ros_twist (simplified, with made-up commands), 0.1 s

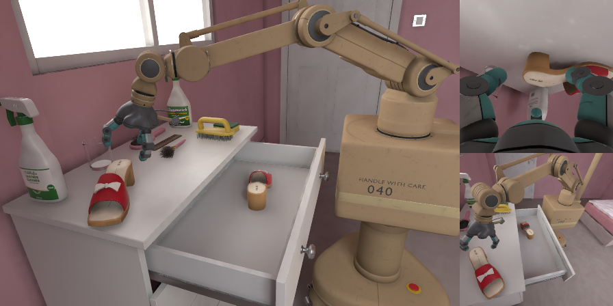R 484 -710 264, 15 -35 -92, 97 21 8, 96, tips 0 -59 119, 50 29 120, -51 30 119. Camera 1072 -171 534, -85 -36 -38, -37 93 -5

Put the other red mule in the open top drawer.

twist: {linear: {x: 0.019, y: -0.022, z: -0.003}, angular: {x: -0.01, y: -0.02, z: 0.06}}
gripper: {position: 0.097}
thumb: {thumb_x: 0.000, thumb_y: 0.000, thumb_z: 0.000}
index: {index_x: 0.000, index_y: 0.000, index_z: 0.000}
middle: {middle_x: 0.000, middle_y: 0.000, middle_z: 0.000}
